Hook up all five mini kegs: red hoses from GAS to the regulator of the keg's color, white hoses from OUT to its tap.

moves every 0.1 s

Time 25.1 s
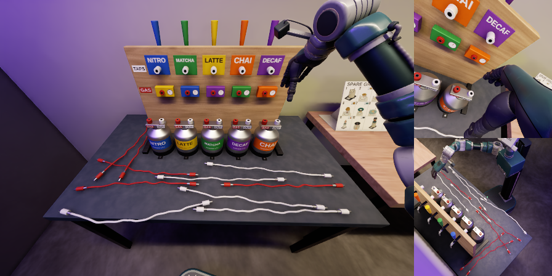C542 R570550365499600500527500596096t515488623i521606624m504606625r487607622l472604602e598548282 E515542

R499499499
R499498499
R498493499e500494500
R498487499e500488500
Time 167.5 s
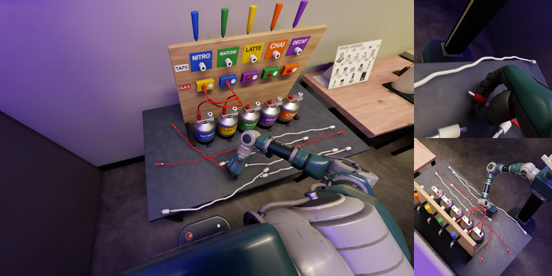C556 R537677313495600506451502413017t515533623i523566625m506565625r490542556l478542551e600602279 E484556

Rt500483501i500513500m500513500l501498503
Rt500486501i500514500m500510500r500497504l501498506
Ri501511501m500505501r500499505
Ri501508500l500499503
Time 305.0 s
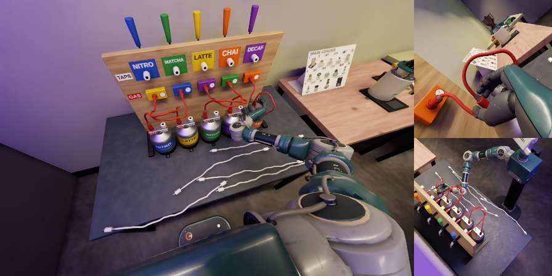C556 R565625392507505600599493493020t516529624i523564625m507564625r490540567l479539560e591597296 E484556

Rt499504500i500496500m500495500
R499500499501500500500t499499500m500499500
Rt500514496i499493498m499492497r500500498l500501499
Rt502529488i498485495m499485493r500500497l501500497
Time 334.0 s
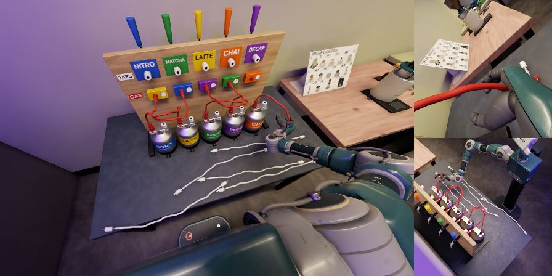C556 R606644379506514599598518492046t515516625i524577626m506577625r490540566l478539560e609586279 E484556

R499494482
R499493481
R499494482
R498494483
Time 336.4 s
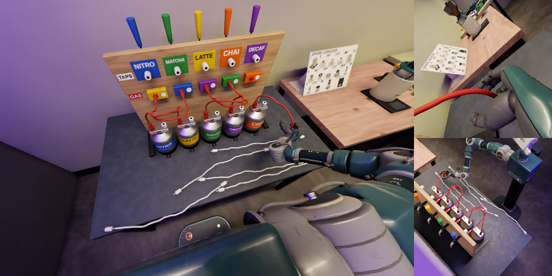C556 R606640366506514599598518492046t515516624i524577626m506577625r488561602l477550588e614577275 E484556

Rr500509506l500502504
R499498494r500506505l500502504
R499496489r500504504l500502504
R499495486r500504504l501502504
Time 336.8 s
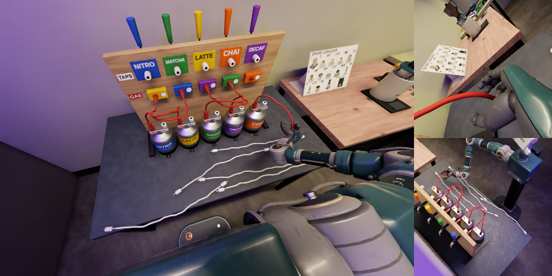C556 R605639363506514599598518492046t515516624i524577626m506577625r488569609l477553594e615575275 E484556

R499495485r500504504l501502504
R499495485r500504504l500503503
R498495486r500504504l500503504
R498495486r500504503l500503503
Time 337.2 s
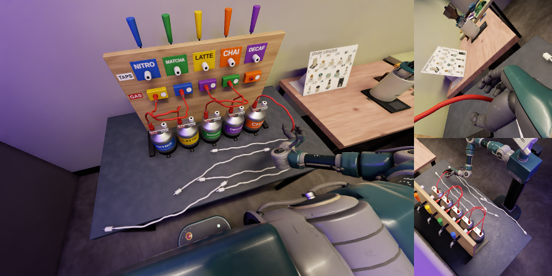C556 R605637357506514599598518492046t515516624i524577626m506577625r488574614l477556599e616571273 E484556

R499495485r500504503l500503503
R499495485r499504503l500503503
R499495486500501500500r499504503l500503503
R498496490r500504503l500503503
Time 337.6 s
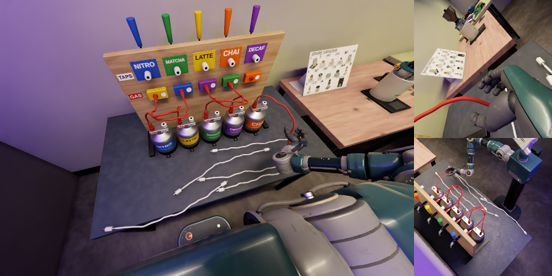C556 R605635352506514599598518491046t515516624i524577626m506577625r487580618l477560603e617568273 E484556

Rr500504503l500504503
Rr500505502l500504503
Rr500505502l499504502
Rr500504501l499505502
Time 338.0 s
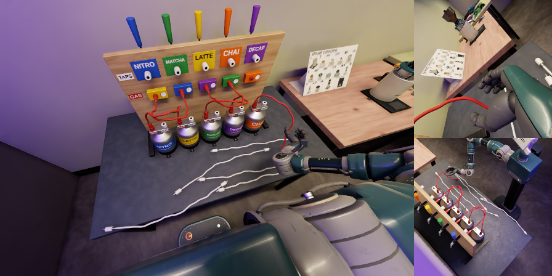C556 R605635351506514599598518491046t515516624i524577626m506577625r488586621l477565606e617567272 E484556

Rl499505502
Rl500504502
Rl500504502
Ri500501500m500501500r500491499l500497500
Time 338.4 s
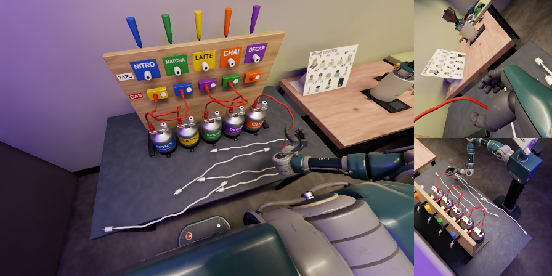C556 R605635351506514599598518491046t515516624i524577626m506577625r488587621l476571609e617567272 E484556

R501495497t500496501i500505500m500505500r501457472l503471480
R504490495r502455446l503467455
R505492493t500496500l503479457
R505498493501500501500r500494474l501496475
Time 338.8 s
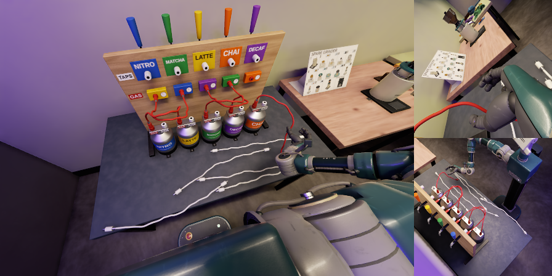C556 R607632349506514599598519491055t515512625i524582626m506582625r489540570l479538565e618563272 E484556

R503509495504500503500r501500493l500501492
R499520498509501506500l500501497
R496525498514503509500r501500498l500501497
R495525497517503512500r500500499
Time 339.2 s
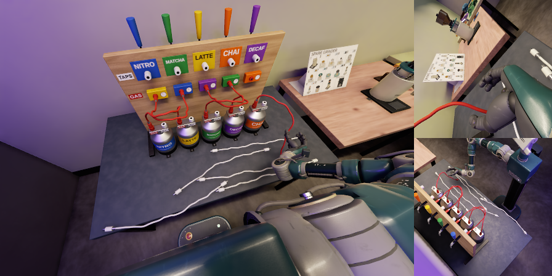C556 R606640349508499600595530493056t515511624i524582626m506582625r490540567l479539560e616572272 E484556

R494522495520504514500
R493519493523504515500e487536500
R491516491524504516500
R491512490524504516500
